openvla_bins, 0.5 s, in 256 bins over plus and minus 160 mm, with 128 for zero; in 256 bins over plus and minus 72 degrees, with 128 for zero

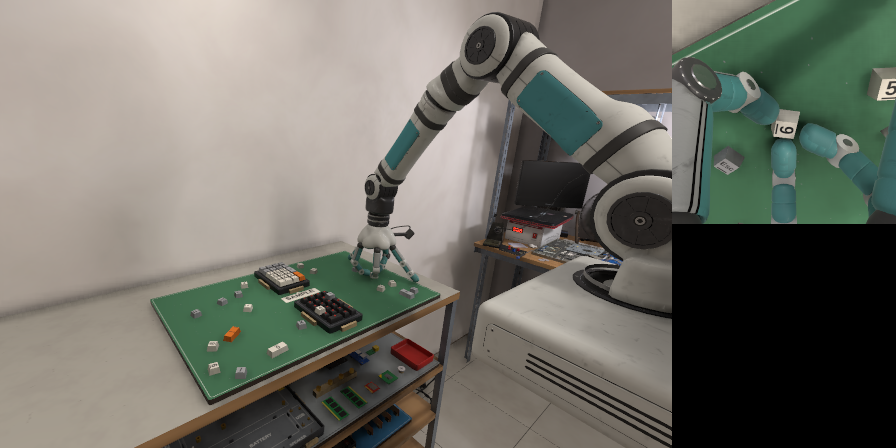R 107 144 974, -5 96 28, -63 18 -75, 22, tips 0 -19 133, 111 -36 131, 11 15 133, -11 15 133, -111 -36 131. Base. Camera 415, 4 -96 -27

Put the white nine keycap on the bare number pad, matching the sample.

128 129 128 128 128 128 0 128 131 127 128 128 128 126 126 127 130 126 127 128 128 128 128 128 128
